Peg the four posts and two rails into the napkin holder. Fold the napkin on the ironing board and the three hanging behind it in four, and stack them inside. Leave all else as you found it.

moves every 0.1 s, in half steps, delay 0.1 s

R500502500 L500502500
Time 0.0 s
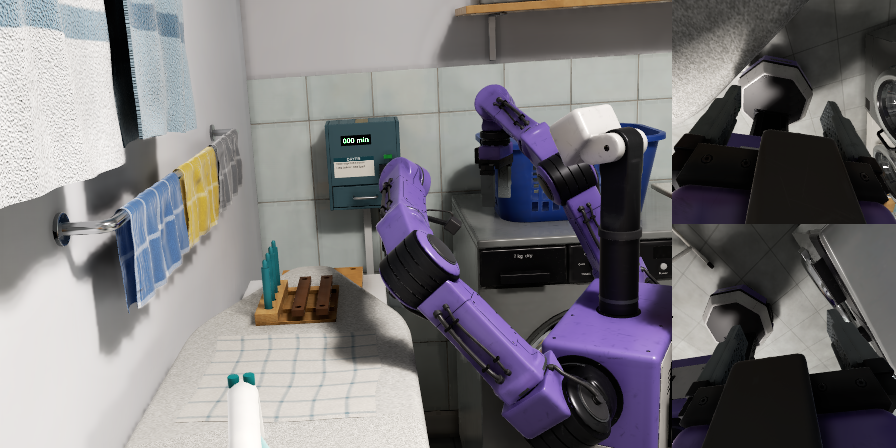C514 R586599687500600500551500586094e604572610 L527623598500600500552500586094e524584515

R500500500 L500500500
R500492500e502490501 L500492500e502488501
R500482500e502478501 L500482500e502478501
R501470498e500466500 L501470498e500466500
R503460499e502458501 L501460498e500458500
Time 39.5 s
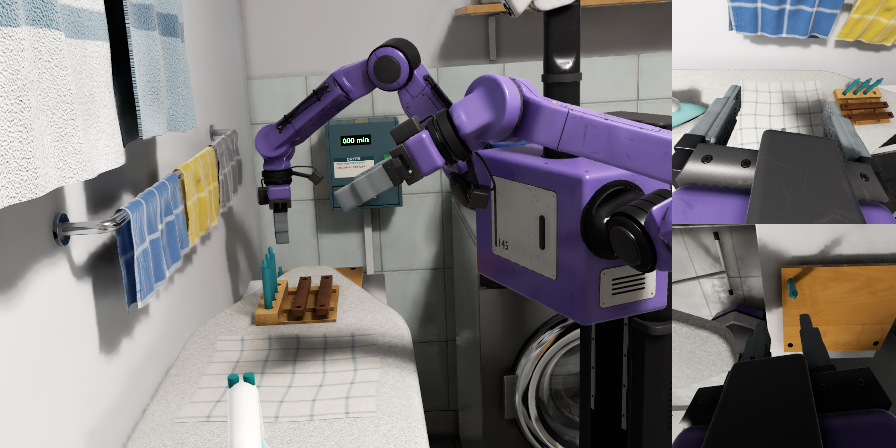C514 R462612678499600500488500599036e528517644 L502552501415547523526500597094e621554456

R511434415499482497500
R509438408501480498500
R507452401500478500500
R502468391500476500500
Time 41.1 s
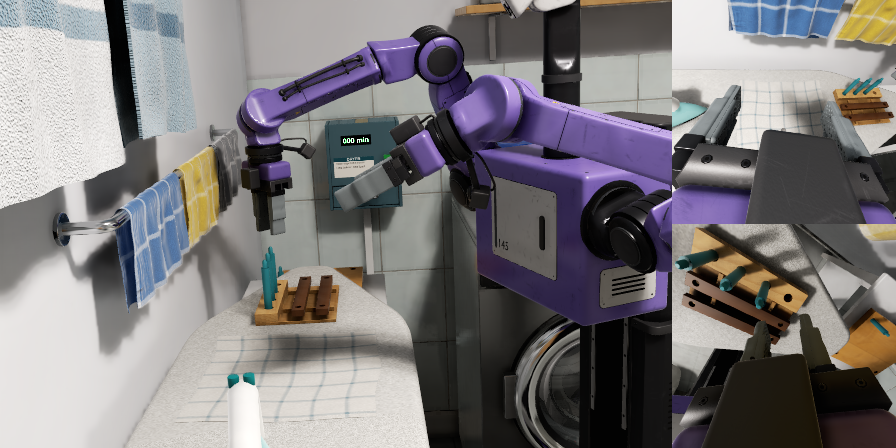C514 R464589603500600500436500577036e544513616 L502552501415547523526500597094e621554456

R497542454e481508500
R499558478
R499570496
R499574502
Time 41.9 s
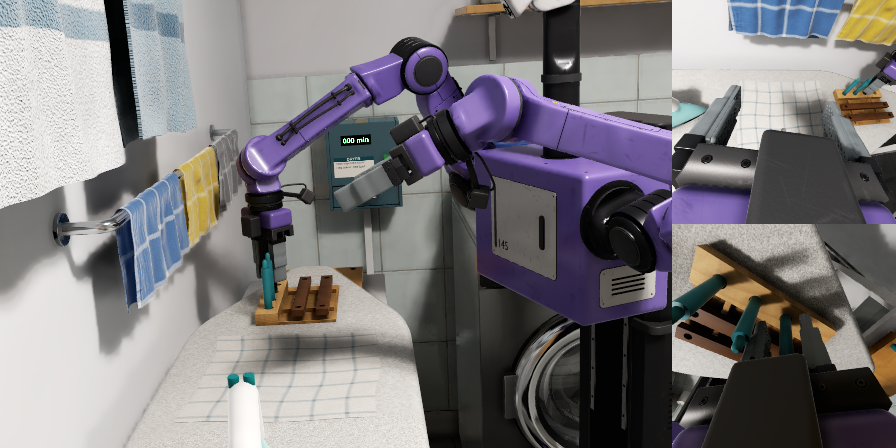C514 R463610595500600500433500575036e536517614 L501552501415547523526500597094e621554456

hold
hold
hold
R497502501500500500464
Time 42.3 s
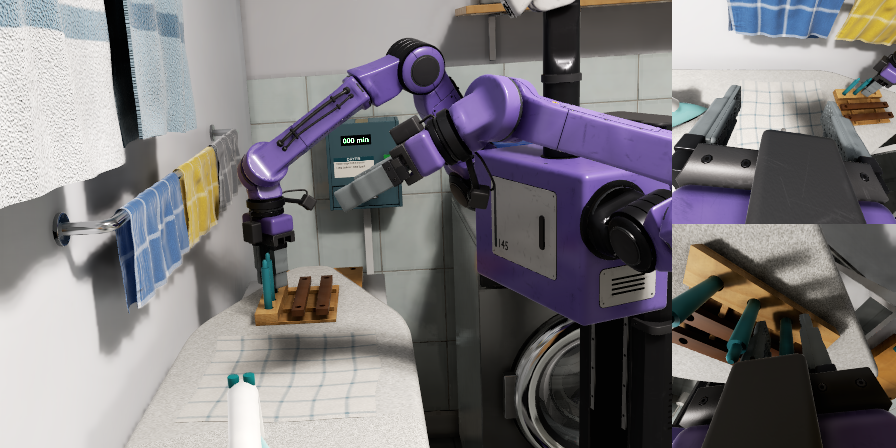C514 R463611596500600500433500575036e535518615 L502552501415547523526500597094e621554456

hold
R497502503
hold
hold
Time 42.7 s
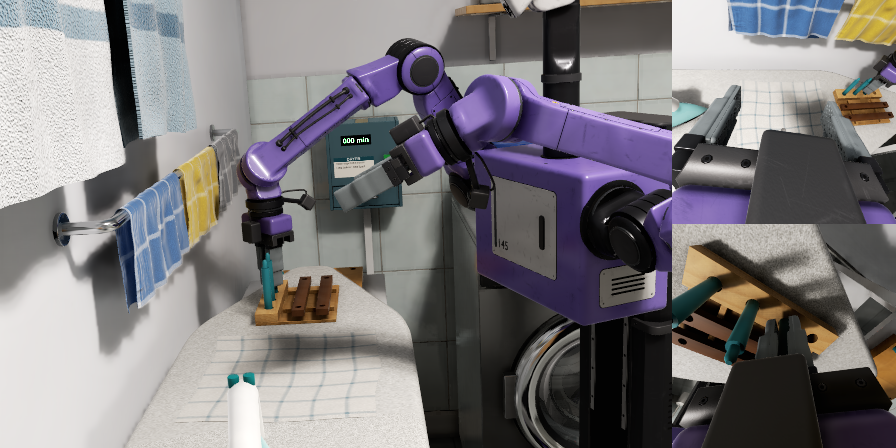C514 R463611596500600500433500575013e535518615 L501552501415547523526500597094e621554456

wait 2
R500478500
R500454500
R502436501
R507436511
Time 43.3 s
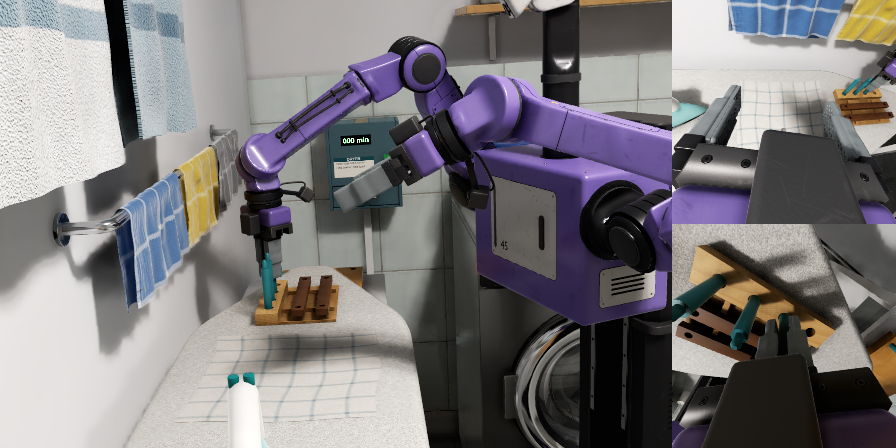C514 R463606596500600500433500575013e536517616 L501552501415547523526500597094e621554456

R513450543500508500500
R522468577500514500500
R532492602500520500500
R540506611500522500500
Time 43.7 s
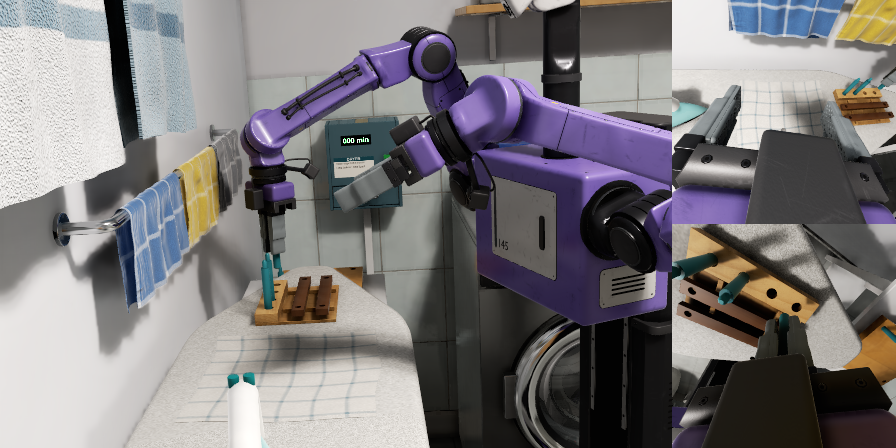C514 R465597602499600499437500577013e541513621 L501552501415547523526500597094e621554456

R544516612501524498500e538480530
R544518611501524498500e538484526
R544518611503524499500e535490502
R544516611502524501500e531496479
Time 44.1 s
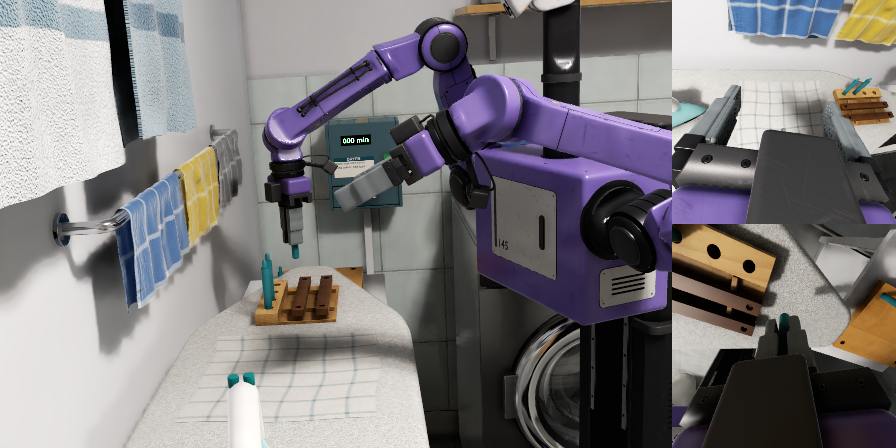C514 R473599625499600499450501587013e548509627 L501552501415547523526500597094e621554456

R546516611502524501500e523500470
R546516611500524500500e513500481
R544518611501524498500e505500498
R544518612503524499500e499498510
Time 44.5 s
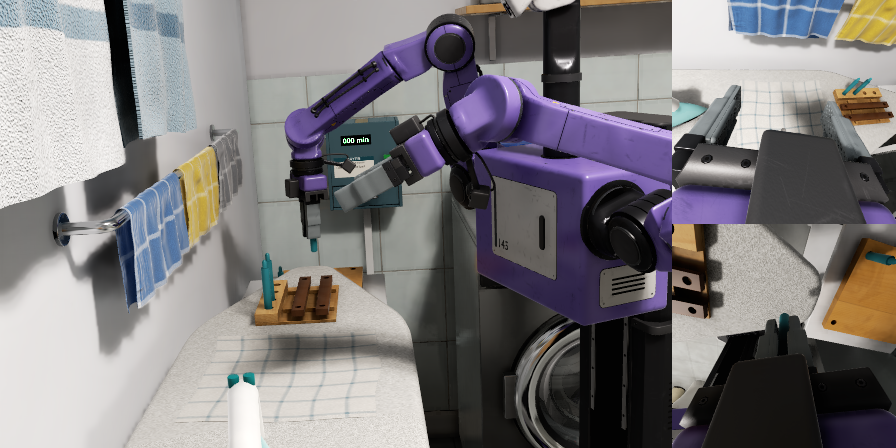C514 R482602645499600499464501593013e553508625 L502552501415547523526500597094e621554456

R544518612503524499500e490500509
R545520609503522499500e479506495
R542534593503520499500e465512490
R538548574502516501500e455516491
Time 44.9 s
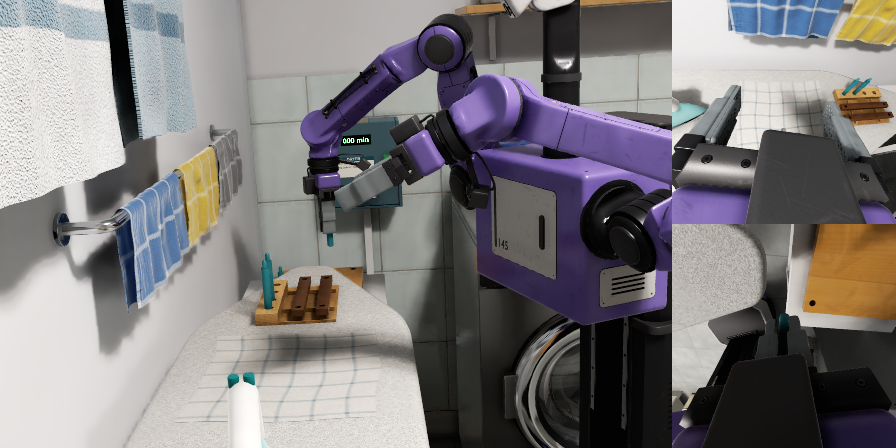C514 R489605663499600499477501597013e551508626 L501552501415547523526500597094e621554456

R533560562502514501500e451514500
R531564557502512501500e454512516
R524570542
R516576527
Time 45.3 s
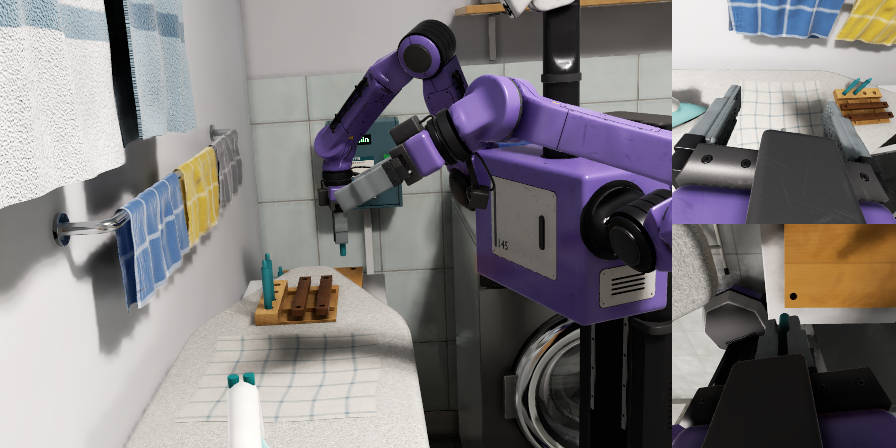C514 R495614676499600499486501599013e542511627 L501552501415547523526500597094e621554456

R510582514501502498500
R507582509
R502570505
R501556503
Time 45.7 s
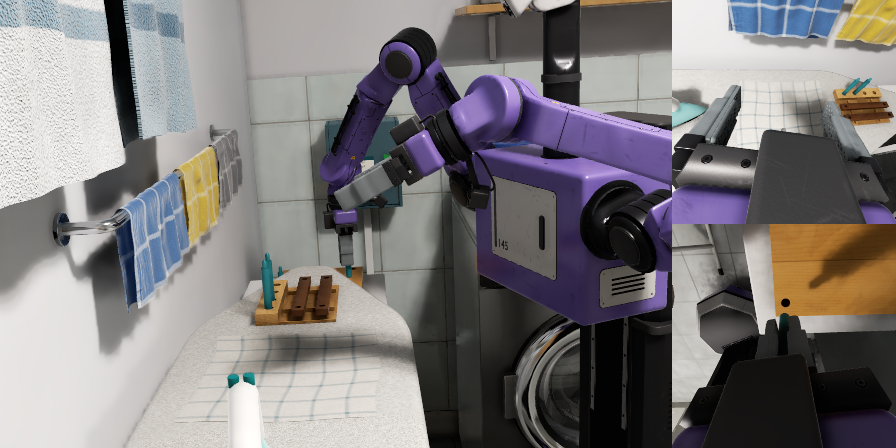C514 R498630680500600499488501599013e534513635 L501552501415547523526500597094e621554456

R500546500
R500542500
R500528500
hold
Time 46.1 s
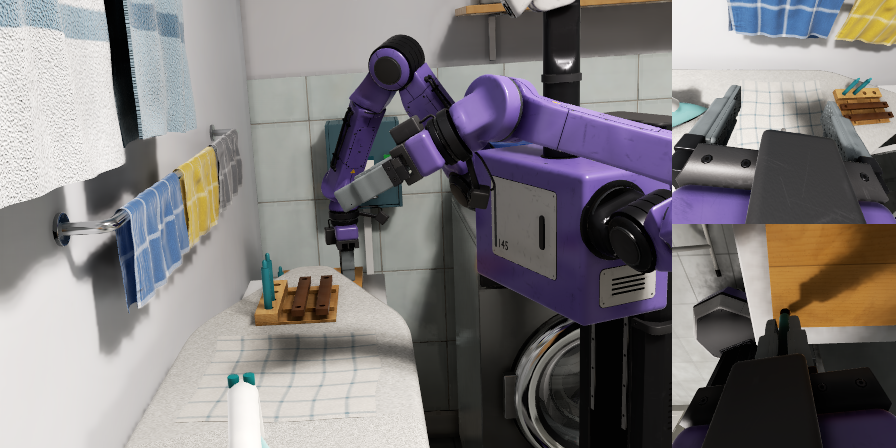C514 R498638680500600500488500599013e529516641 L502552501415547523526500597094e621554456

R500504500
hold
hold
R500508500
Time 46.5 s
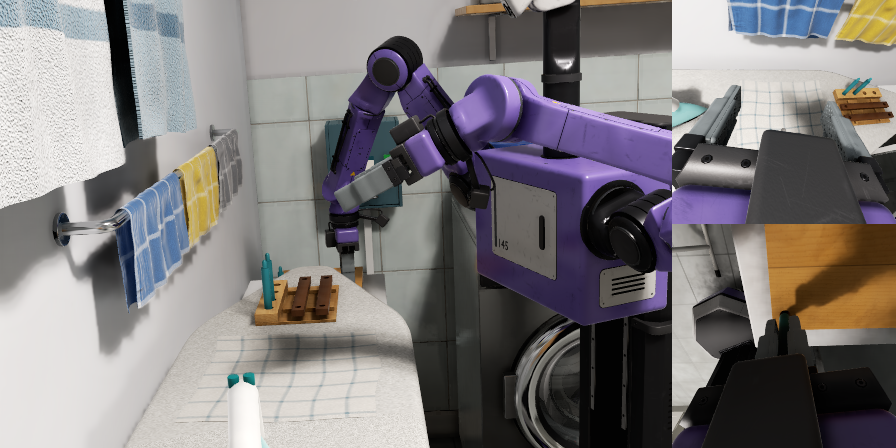C514 R498639680500600500488500599013e528517642 L502552501415547523526500597094e621554456

R502512501
R502518501
R502520501e490506503
R500520500
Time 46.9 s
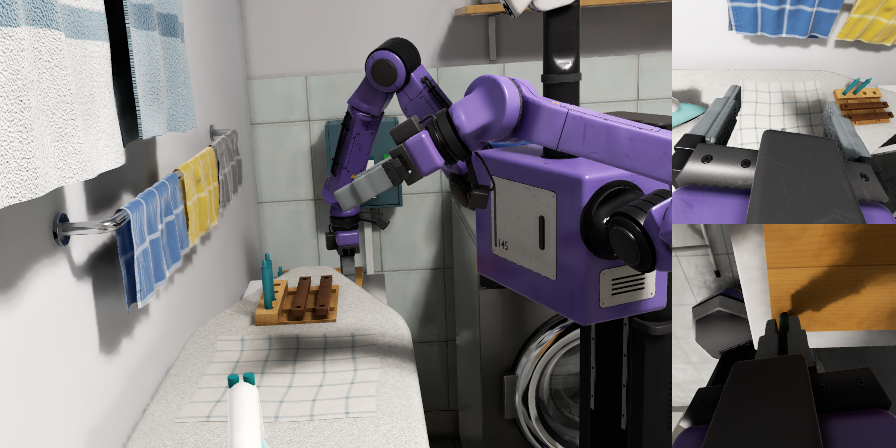C514 R498641680500600500488500599013e527518643 L501552501415547523526500597094e621554456

R500522500
R500522500
R500522500
R500518500
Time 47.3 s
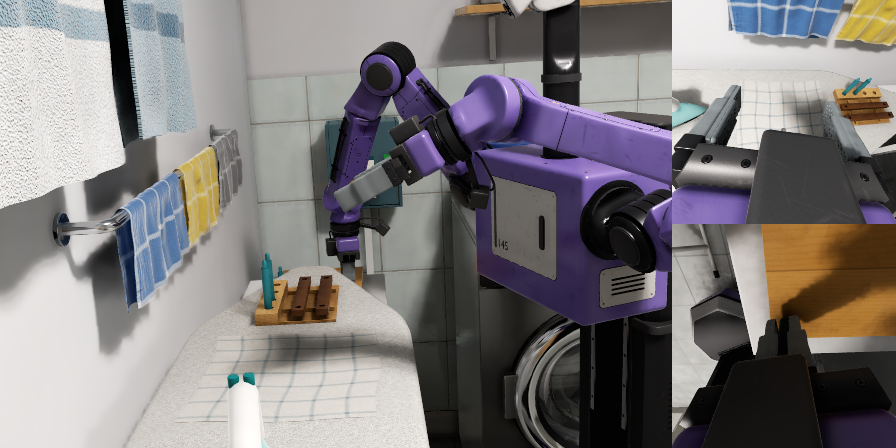C514 R498645680500600500488500599013e525519644 L501552501415547523526500597094e621554456

R500516500
R500514500
R500518500
R500522500500500500500
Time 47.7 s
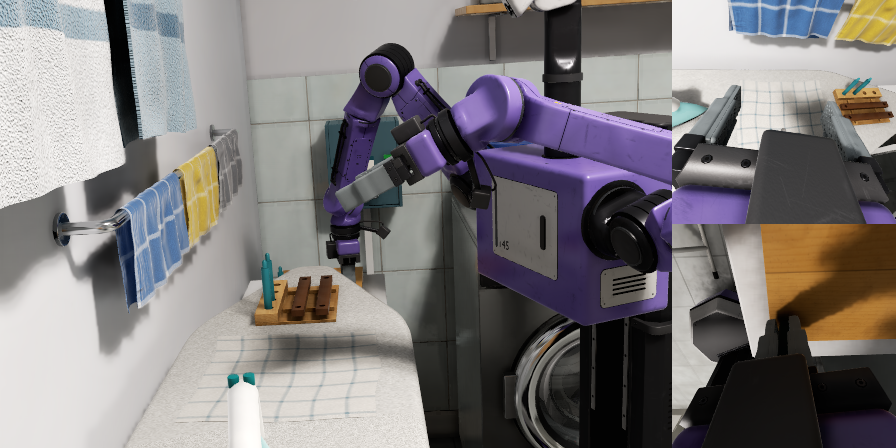C514 R498646680499600500488500599013e524520646 L502552500415547523526500597094e621554456

R500524500
R500526500
hold
hold
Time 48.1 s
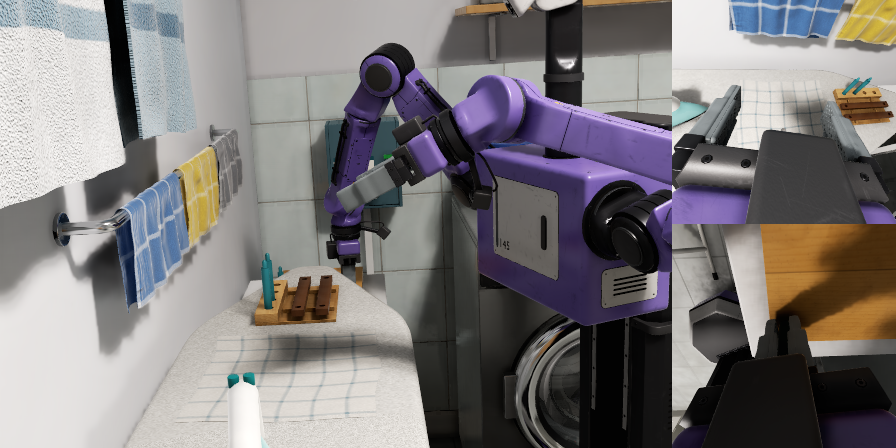C514 R498646680499600500488499599013e524520646 L502552500415546523526500597094e621554456

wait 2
R500516500
R500510500
R500502500
R500496500
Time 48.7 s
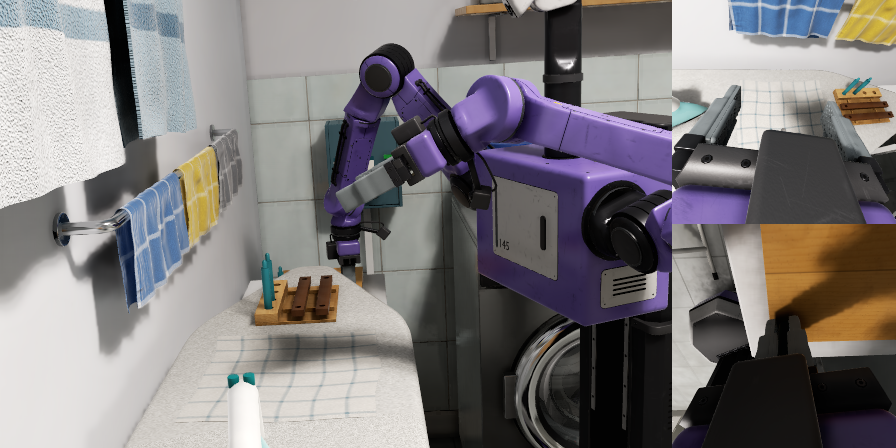C514 R498646680499600500488500599013e524520646 L502552501415547523526500597094e621554456

hold
R502496501
hold
hold
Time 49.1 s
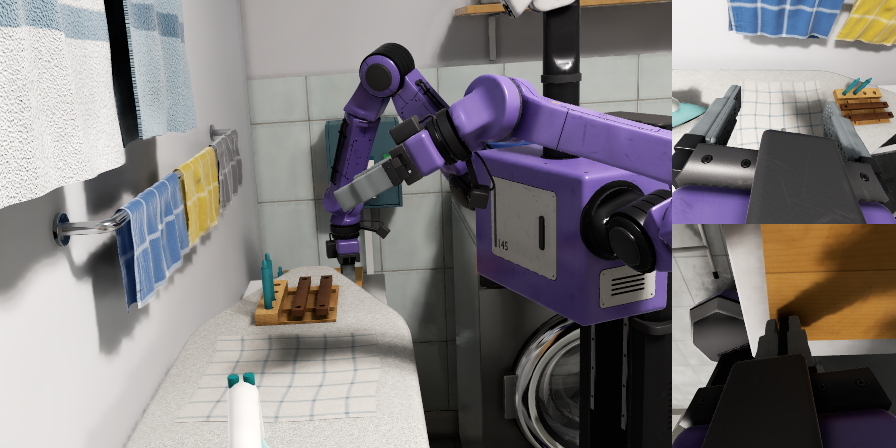C514 R498646680499600500488500599013e524520645 L501552501415547523526500597094e621554456

hold
hold
R500506500
R500508500
R500510500
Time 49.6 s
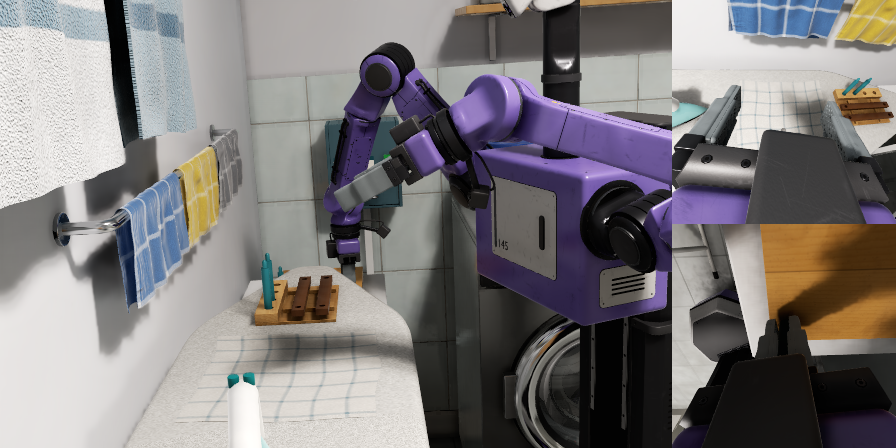C514 R498646680499600500488500599013e524520645 L501552501415547523526500597094e621554456

R500510500
R500508500
hold
hold
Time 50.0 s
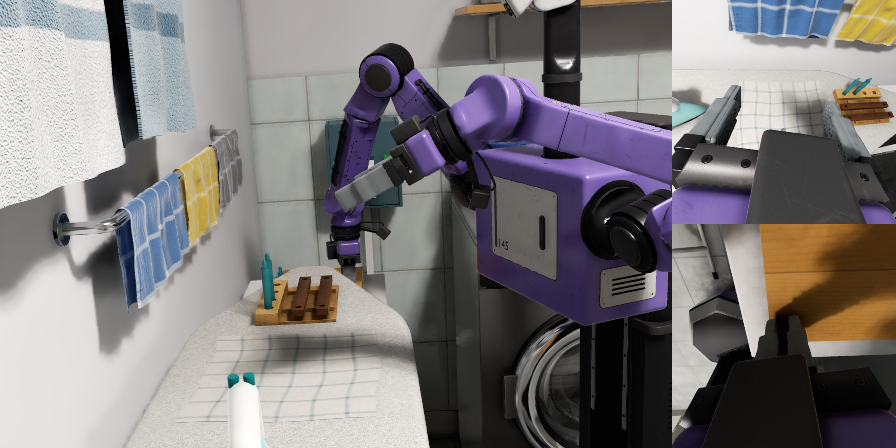C514 R498646680499600500488500599013e524520646 L502552501415547523526500597094e621554456

R500508500500500500523
hold
hold
hold
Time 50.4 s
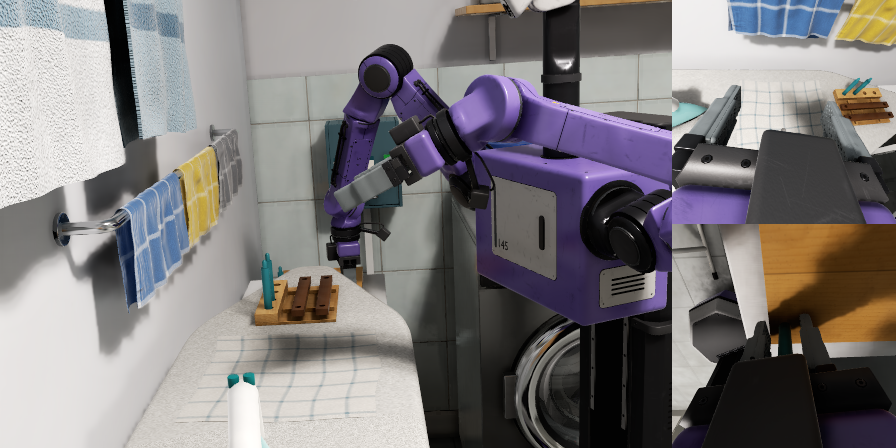C514 R498647680499600500488500599036e524520646 L501552501415547523526500597094e621554456

hold
R500498500
R500490500
R500458500
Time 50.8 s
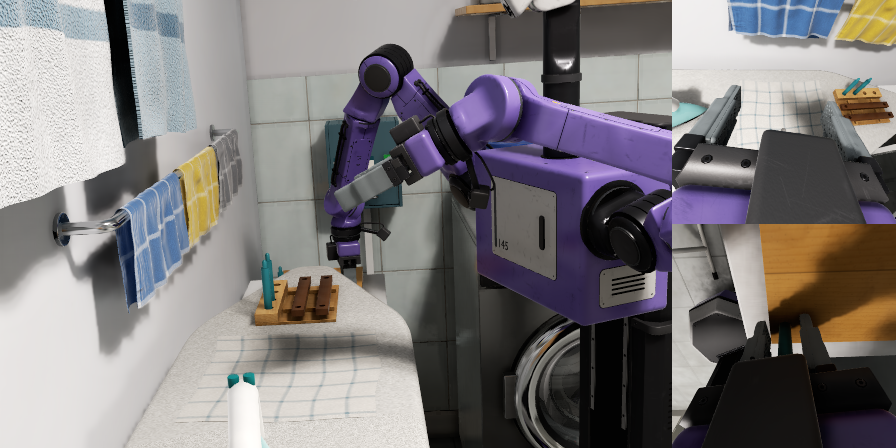C514 R498647680499600500488500599036e524520646 L501552501415547523526500597094e621554456

R500424500
R500398500e557462433
R501398498e556468435
R501432498e538480456
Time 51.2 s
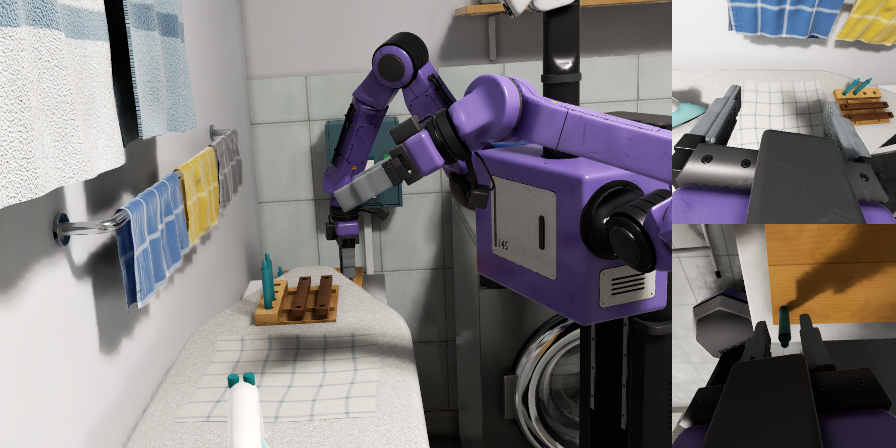C514 R498632680499600500488499599036e531515639 L501552501415547523526500597094e621554456

R500470500e519492481
Re504500495
hold
hold
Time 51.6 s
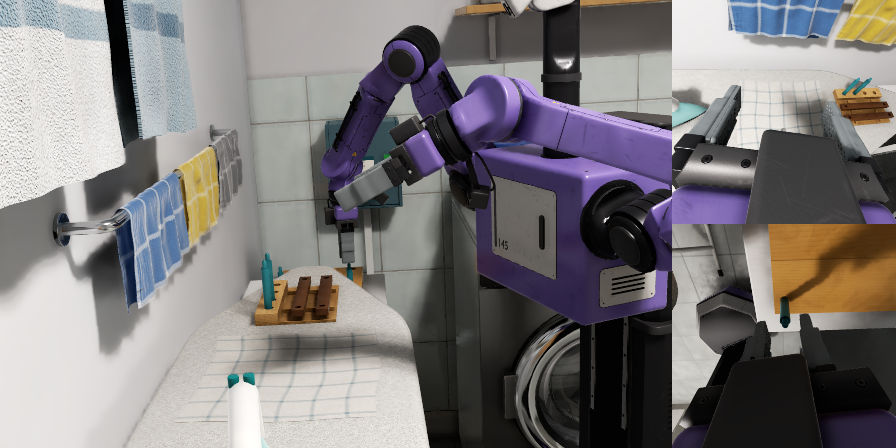C514 R498626680499600500488500599036e536513634 L501552501415547523526500597094e621554456

hold
R499472491
R495440483
R495416477
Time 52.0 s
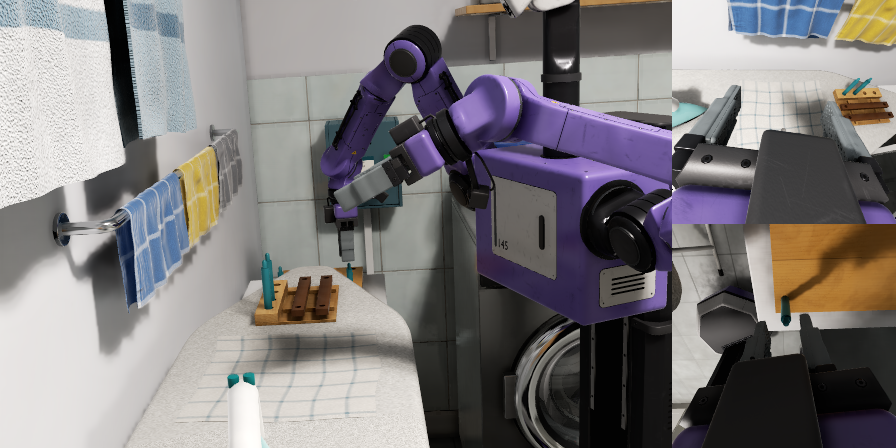C514 R498623680499600500488500599036e536512633 L501552501415547523526500597094e621554456

R495416473
R485428457498494499500
R476444441498490499500e538500452
R469456430498486499500
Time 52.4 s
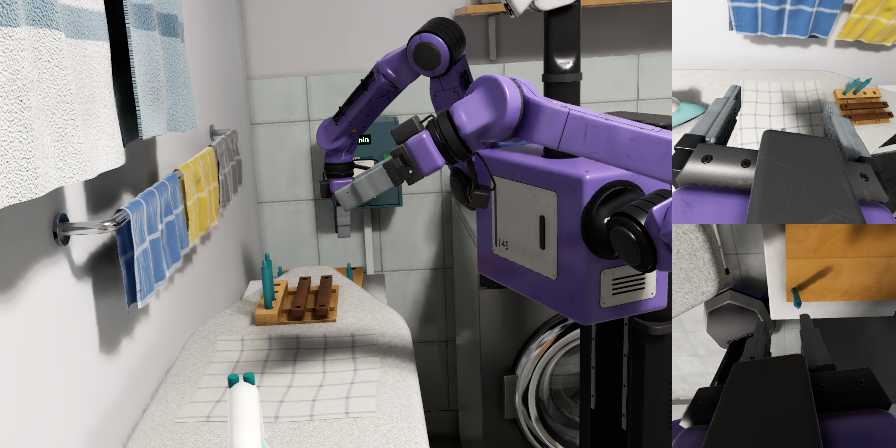C514 R496608673499600500486500599036e546510624 L502552501415547523526500597094e621554456

R469460426500486500500
R467458423500484500500
R468460421498484499500
R464468414498482499500e529498491
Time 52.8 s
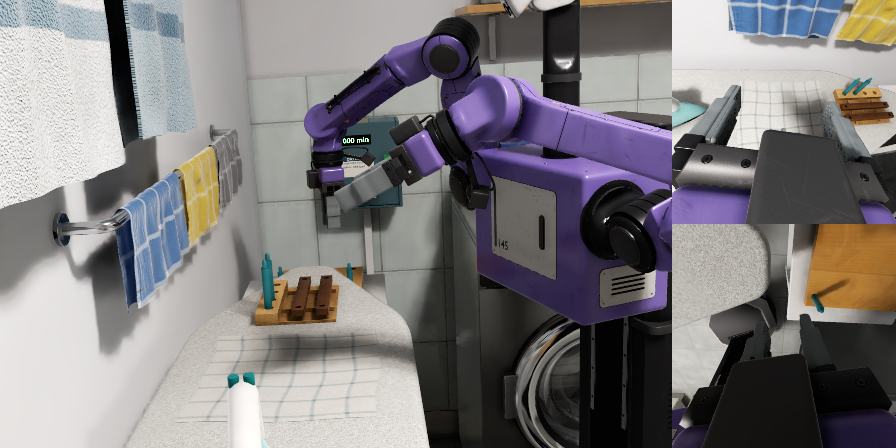C514 R491601661499600501479499598036e552511616 L501552501415547523526500597094e621554456

R462478402498482499500e524496498
R458482394498480499500e518498502
R457484392498478499500e507500498
R457484392498478499500e500500500
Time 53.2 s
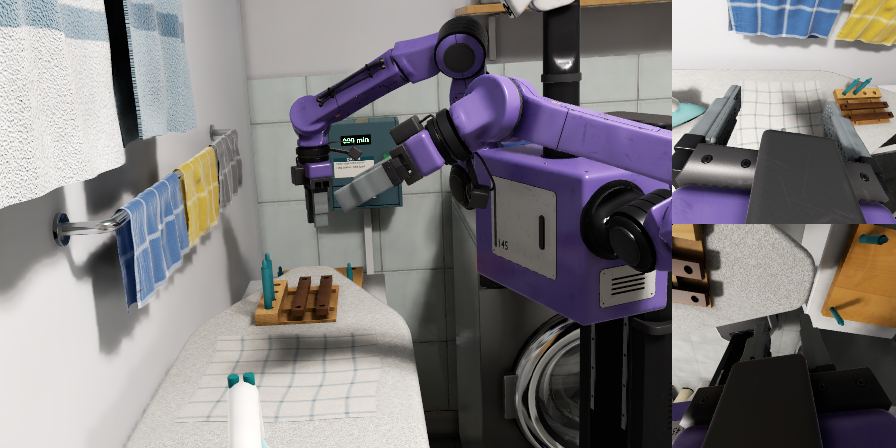C514 R483595642500600501466499594036e556511614 L501552501415547523526500597094e621554456

R457486392497478501500e494498506
R459486393497478501500e486494521
R459486393497480501500e478492533
R457484392497480501500e470498526
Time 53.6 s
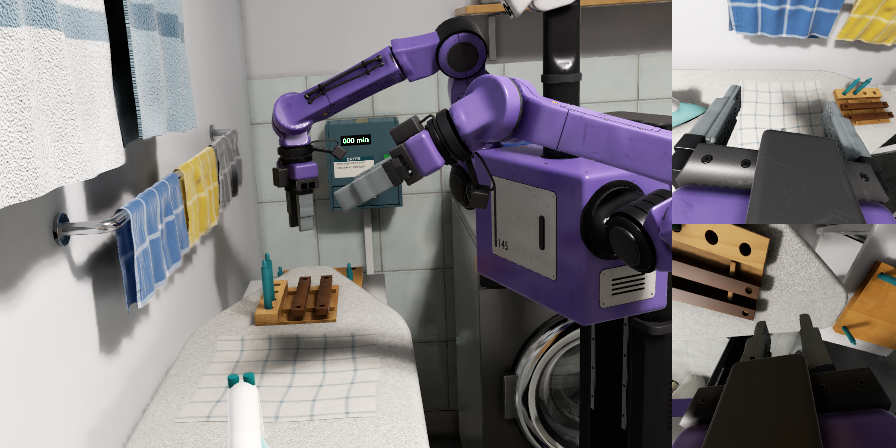C514 R476592622500600500453499588036e556511614 L501552501415547523526500597094e621554456

R457484392498480499500e461504520
R457484392498478499500e456510504
R458486394498478499500e454516492
R466500408497482501500e459516490
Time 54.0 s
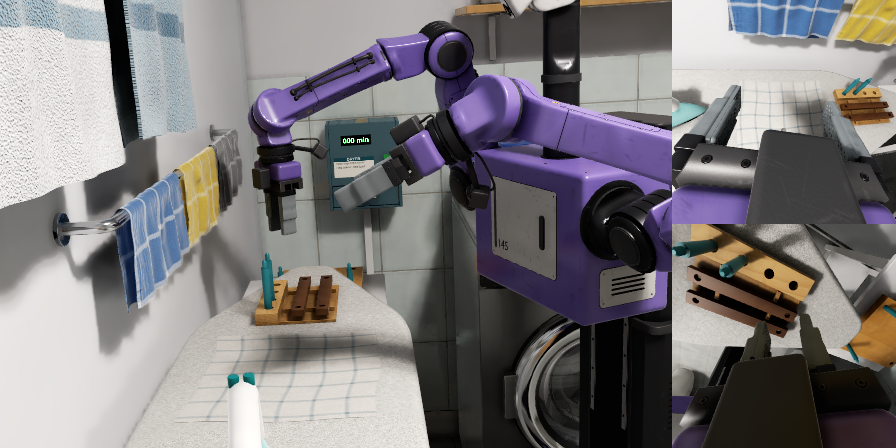C514 R468588603500600500442500582036e549511617 L501552501415547523526500597094e621554456

R476512424497486501500e461516497
R481520438499488502500e466516495
R483526445499490502500
R488542462
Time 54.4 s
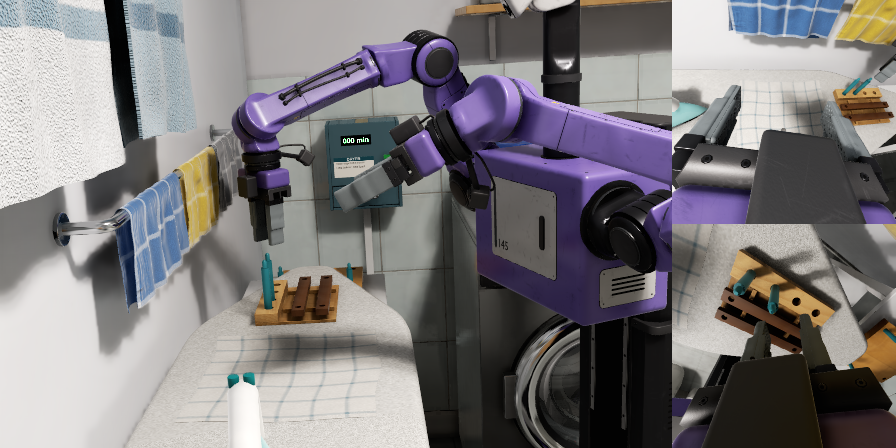C514 R464590589500600500435500576036e541514616 L501552501415547523526500597094e621554456

R494560481e473510503
R499570496
R499574502498500499500
R499574502
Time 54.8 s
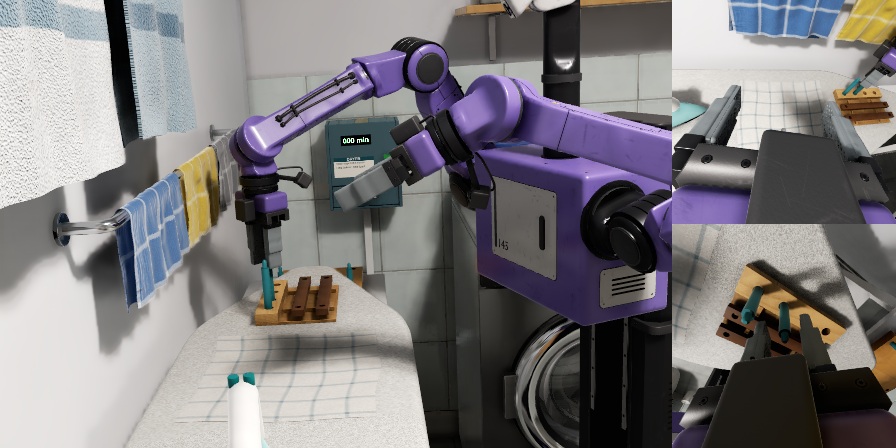C514 R462600585499600500433500575036e536517615 L501552501415547523526500597094e621554456

R500570500
R500548500
hold
hold
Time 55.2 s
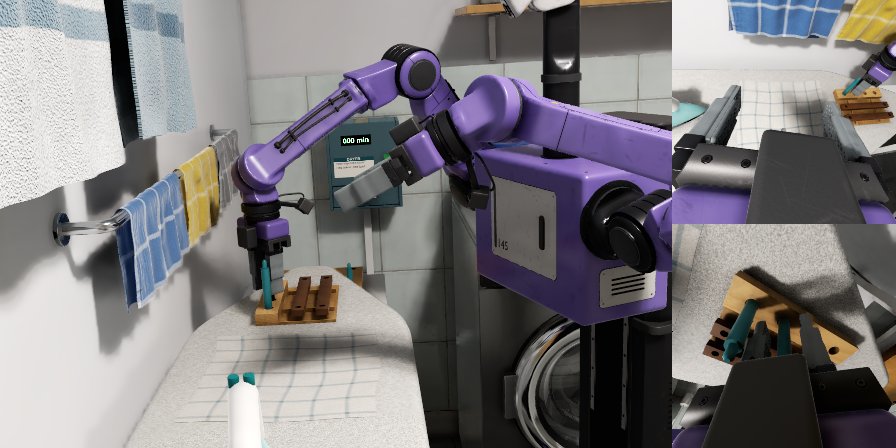C514 R462611585500600500433500575036e533520613 L501552501415547523526500597094e621554456

hold
hold
R501502498500500500464
R503502499
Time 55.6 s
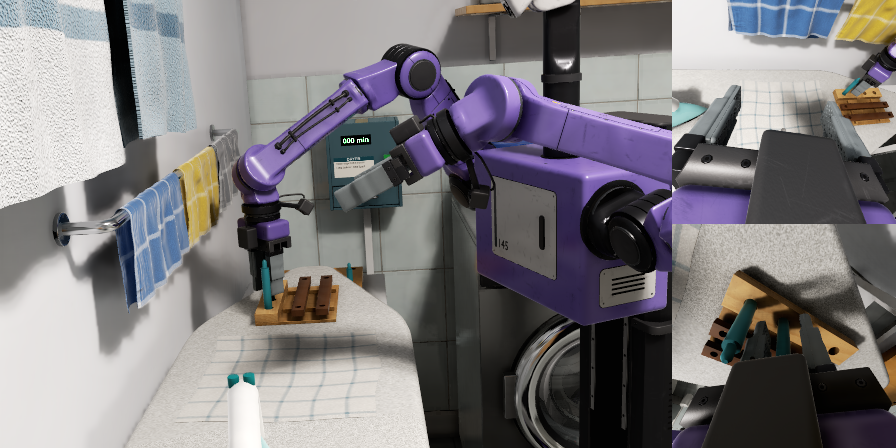C514 R462611585500600499433500575036e533520613 L501552501415547523526500597094e621554456

R503502499
hold
hold
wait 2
R500478500
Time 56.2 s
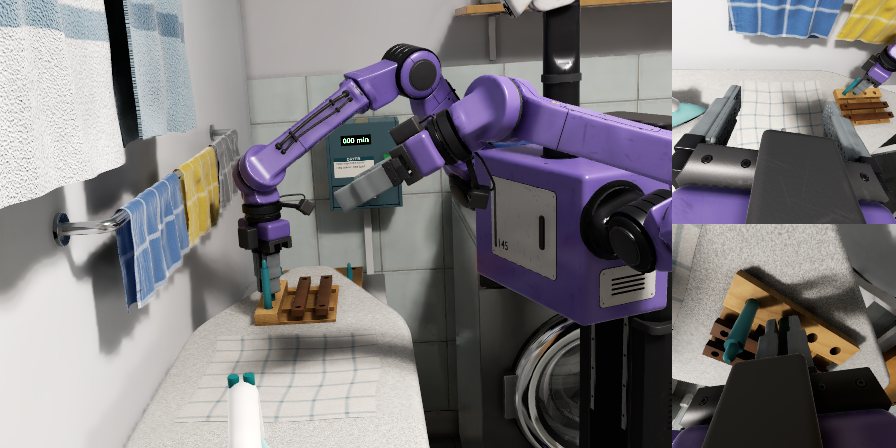C514 R463611585500600499433500575013e533520613 L501552501415547523526500597094e621554456

R500454500
R501436504
R506438515
R509452548500508500500
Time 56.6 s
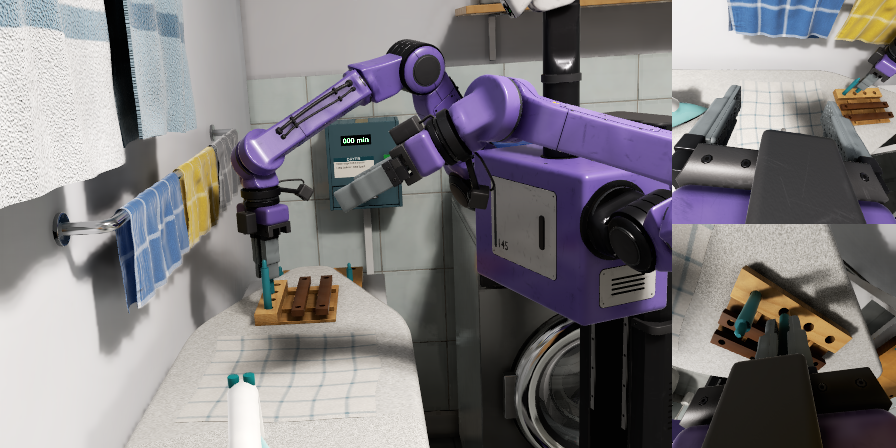C514 R463604585499600499433500575013e535518615 L501552501415547523526500597094e621554456

R512468582500514500500
R511488610501518498500
R508500617501520498500
R508508617501520498500e517484538
